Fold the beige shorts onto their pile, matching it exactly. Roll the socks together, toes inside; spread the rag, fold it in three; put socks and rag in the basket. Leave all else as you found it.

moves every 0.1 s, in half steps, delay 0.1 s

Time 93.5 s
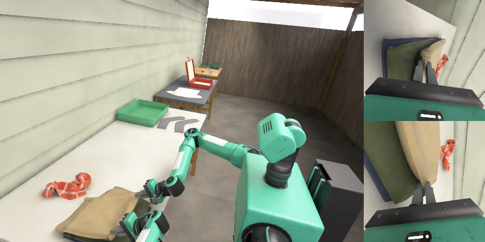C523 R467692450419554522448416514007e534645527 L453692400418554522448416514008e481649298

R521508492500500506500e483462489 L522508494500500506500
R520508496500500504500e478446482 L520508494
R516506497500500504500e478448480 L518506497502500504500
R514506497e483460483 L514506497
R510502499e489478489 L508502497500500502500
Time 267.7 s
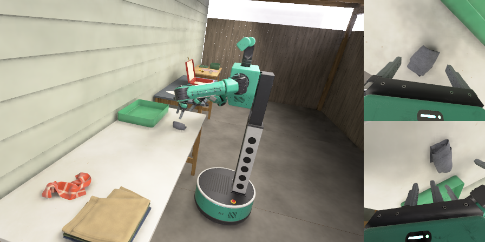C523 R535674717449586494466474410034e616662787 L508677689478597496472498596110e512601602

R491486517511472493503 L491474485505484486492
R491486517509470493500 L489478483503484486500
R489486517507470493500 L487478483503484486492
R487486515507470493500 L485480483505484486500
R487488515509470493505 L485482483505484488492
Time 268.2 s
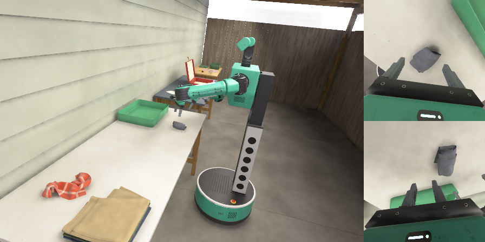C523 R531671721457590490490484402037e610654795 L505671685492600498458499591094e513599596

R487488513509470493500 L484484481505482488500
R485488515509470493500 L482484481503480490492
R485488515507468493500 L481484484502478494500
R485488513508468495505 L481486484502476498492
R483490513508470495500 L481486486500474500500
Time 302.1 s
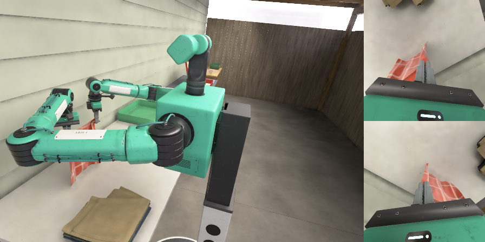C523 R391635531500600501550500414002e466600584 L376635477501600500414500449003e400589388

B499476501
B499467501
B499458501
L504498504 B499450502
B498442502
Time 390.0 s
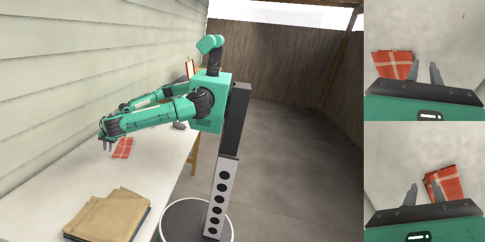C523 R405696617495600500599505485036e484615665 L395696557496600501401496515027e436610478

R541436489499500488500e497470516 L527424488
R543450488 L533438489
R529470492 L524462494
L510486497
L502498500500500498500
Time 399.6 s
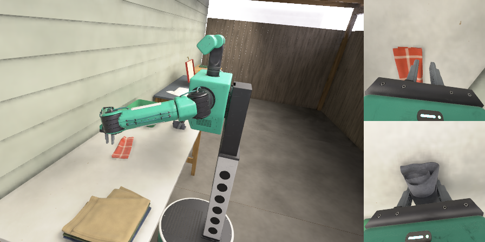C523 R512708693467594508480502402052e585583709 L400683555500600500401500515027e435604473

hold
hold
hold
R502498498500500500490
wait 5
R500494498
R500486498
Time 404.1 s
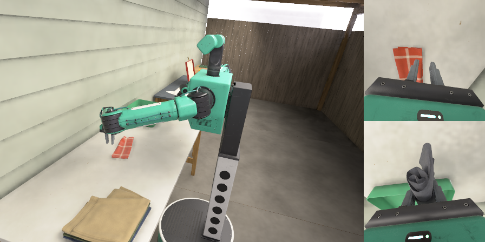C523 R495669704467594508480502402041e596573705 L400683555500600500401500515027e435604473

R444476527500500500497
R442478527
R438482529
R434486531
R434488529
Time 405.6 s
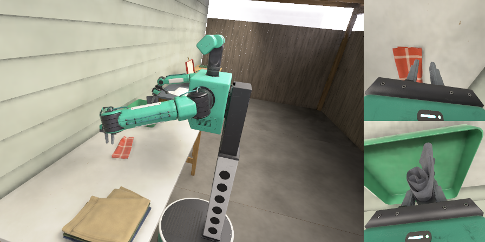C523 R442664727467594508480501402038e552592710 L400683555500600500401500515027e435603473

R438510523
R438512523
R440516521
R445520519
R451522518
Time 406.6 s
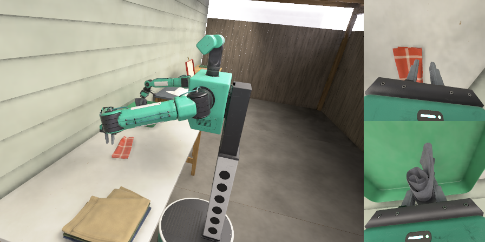C523 R416677737467594508480501402038e519604699 L400683555500600500401500515027e435603473

R482530503
R484528501
R488526501
R490522501
R494516498
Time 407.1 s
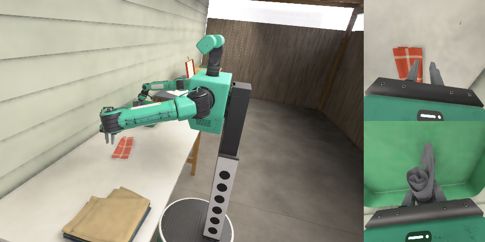C523 R411686739467594508480501402038e510609693 L400683555500600500401500515027e435603473

R498506496
R502500498
hold
R502496496502500500500
hold
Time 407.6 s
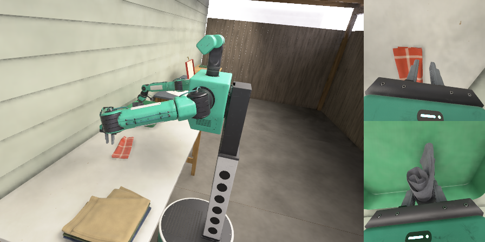C523 R411687739467594508480502402038e509609691 L400683555500600500401500515027e435603473

hold
hold
hold
R506494496
R506492496
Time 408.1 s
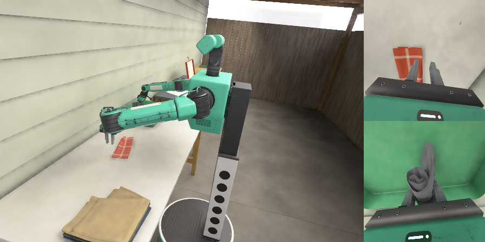C523 R411687739467594509480502402038e509609692 L400683555500600500401500515027e435603473

hold
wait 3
R502498494
R499502490498500502500
R497506486
R497508484498500502500
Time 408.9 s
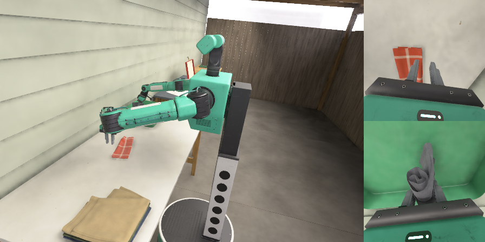C523 R410688738467594508480501402038e509610691 L400683555500600500401500515027e435603473

R495508482498500500500
R495510482496500500500e476502480
R492512481496500502500
R492512479496500502500
R492514477494500502500
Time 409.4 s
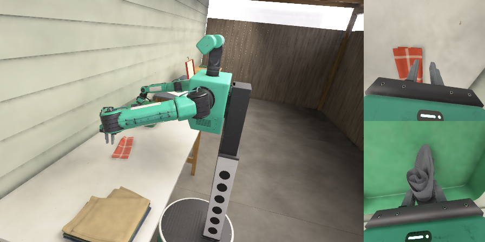C523 R408691734466594505480498402038e506611689 L400683555500600500401500515027e435603473

R494514476
R494516474496502500500
R494516472494500500500
R492516473494500502500
R494516474496500502500
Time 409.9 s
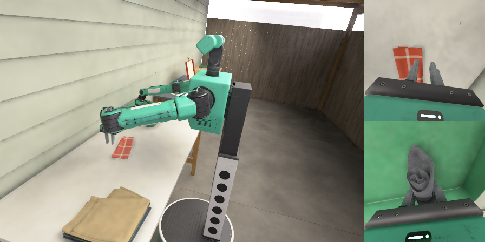C523 R405696728465594500479493402038e503615685 L400683555500600500401500515027e435603473

R494514472496500502500
R496512474494500502500
R496512474494500502500
R496512474496500500500
R498510476496500500500
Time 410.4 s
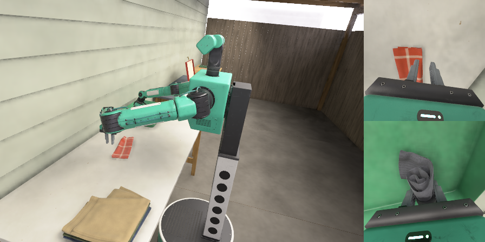C523 R403701722463593496480488403038e500618681 L400683555500600500401500515027e435603473

R498506478494500502500
R498506480
R499504482496500502500
R501502484
R503500486498500500500
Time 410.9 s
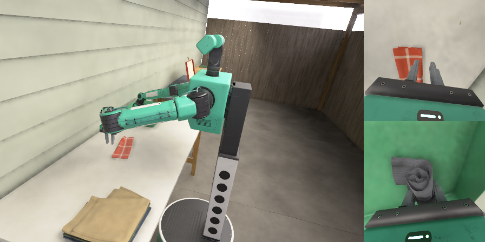C523 R402704718462592492480484403038e499619679 L400683555500600500401500515027e435603473

R503500490498500500500
hold
hold
hold
R506494500500500500510
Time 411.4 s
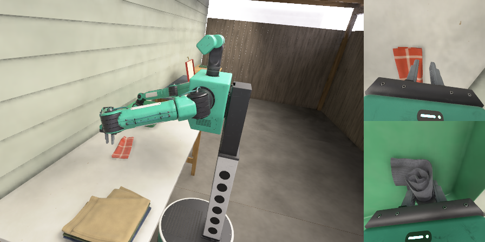C523 R401704717462592492480483404038e498619678 L400683555500600500401500515027e435603473

R508490505500500502526
R511490513502500506500
R511490517503502508518
R512490521503502508500
R510492519501502508515
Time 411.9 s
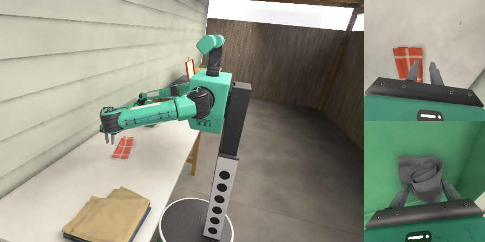C523 R403703722458590493480483404080e502620682 L400683555500600500401500515027e435603473

R510492519503502508500
R510492519503502508515
R510492519502500506500
R510492519500500506500
R507492509
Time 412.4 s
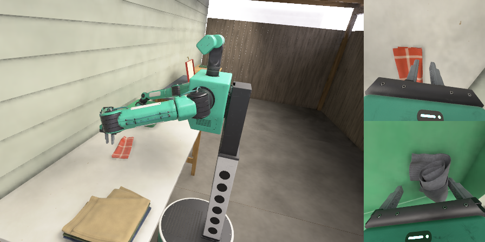C523 R404702728452588495480483404110e504620683 L400683555500600500401500515027e435603473

hold
hold
hold
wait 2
R503494494
hold
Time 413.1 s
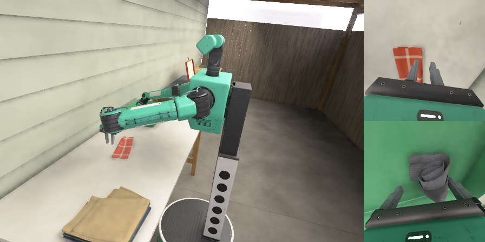C523 R404702729452588495480483404110e504620683 L400683555500600500401500515027e435603473

hold
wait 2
R506494496
R510484501
R513474507
R517468509
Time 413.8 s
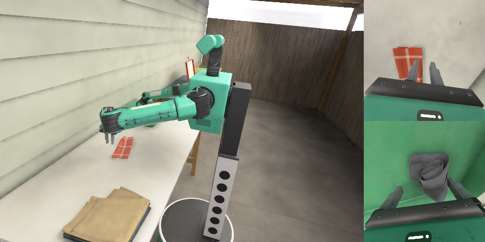C523 R405700730452588495480483404110e507619685 L400683555500600500401500515027e435603473

R516466503
R516466501e522480524
R516466499502500498500
R514468497
R513470493504498498500
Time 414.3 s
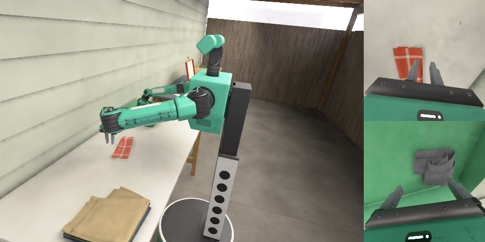C523 R409693731453588496479484403110e515614693 L400683555500600500401500515027e435603473

R513472491504496496500
R513474491504496496500
R511476489504498496500
R513478489504498496500
R513478487
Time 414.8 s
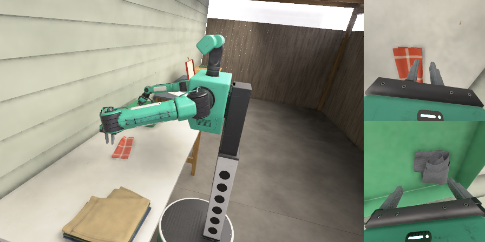C523 R411687729456590498481488402110e520611697 L400683555500600500401500515027e435603473

R511480487502498498500
R507484489502498498500
hold
hold
R502498498
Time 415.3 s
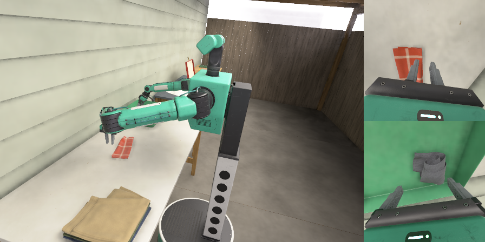C523 R412684727457590498482490402110e522609699 L400683555500600500401500515027e435603473

R503494494502498500493
R506478475506490496500
R509460457509480491487
R512452445513474489500
R511452441513472489493
R513456441513472489500
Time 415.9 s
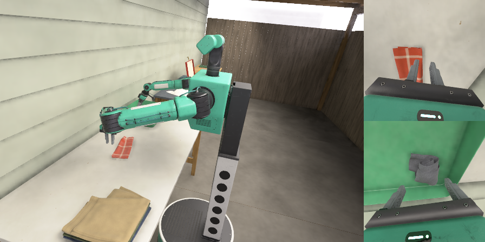C523 R414677719463593499497498400090e525604702 L400683555500600500401500515027e435603473

R511462441513472489493
R509468439511472489500e486480499
R507474437509470489494
R507480433507470489500
R505488433507470489493
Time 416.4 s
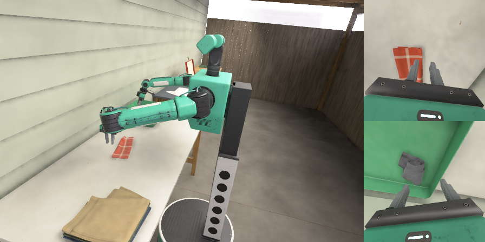C523 R416669703472596501523507403077e524599702 L400683555500600500401500515027e435603473

R502494432507468491500
R502498432507468491493
R500500428507468489500
R498504428507468489493e464496483
R498508426507468491500
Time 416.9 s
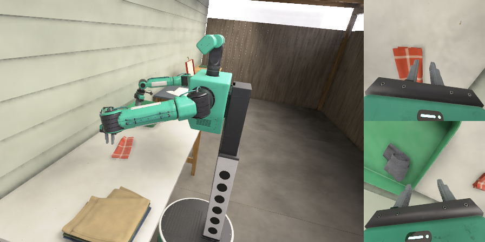C523 R416668686481598500550510414056e518599700 L400683555500600500401500515027e435603473

R498508428507468491494
R496508424507468491500
R494508424507470491493
R494508422505470490500
R491508418503470490493
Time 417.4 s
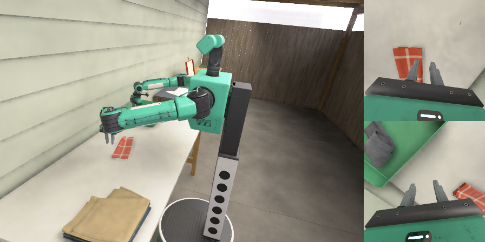C523 R414671667488599502573510433043e508600694 L400683555500600500401500515027e435603473

R491506418501472492500 L504502502500498500500
R491504418499474492500e451504462 L506506503500496498503
R491504418499474492500e451502460 L508510505500496496500
R489506421499472492500 L509512507500494496500
R490508423499474492500 L509516509500492494500
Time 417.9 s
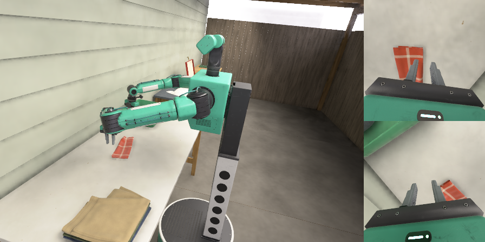C523 R412673646496600501588504454036e497602685 L401685556502600500401502513030e435605474

R489512421499474490497 L511518511500492494504
R490516425499474492497 L513520511500492494500
R490522427499472492500 L513520511500490494500
R488528431499474492500 L511518511500490494500
R488534433499474492500e457516435 L511518511500492494500
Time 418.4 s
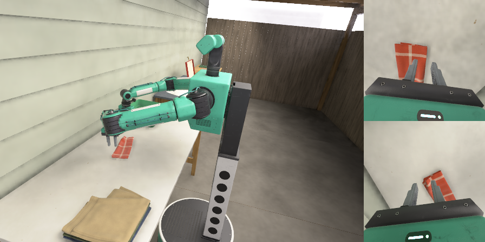C523 R408678626504600500597497477033e485606671 L403690559508600500400508505034e435609479

R491542439497474492500e459516435 L513518509502492496500
R489550443497476492500e466526433 L511514507502492496500
R492560447499478492500 L509510507500494496500
R492560452500480494500 L506508505
R496540470498488498500 L504504504500498500500
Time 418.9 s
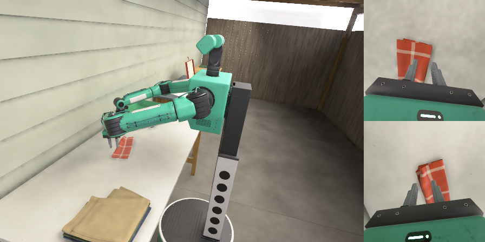C523 R405691611512599500599488498033e477613655 L405694562512599500401512498034e436612482

L504500500500498500500
hold
hold
hold
L500498500
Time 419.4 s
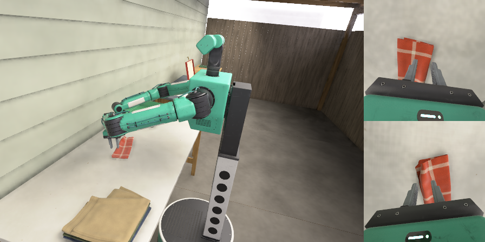C523 R405695608512599500599488502033e477614653 L405695562512599500401512498034e436612481

R500500502
R500500504
hold
R502498502
hold
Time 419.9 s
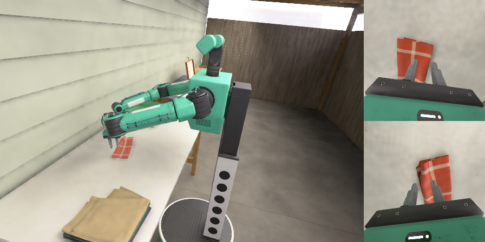C523 R404695609512599500599488502033e477614653 L405695562512599500401512498034e436612482

hold
R502504500500500500503 L502504500
R504510500 L502512500
R504518498 L502520500
R504522498502498500500 L502524500
R504524500 L502526500
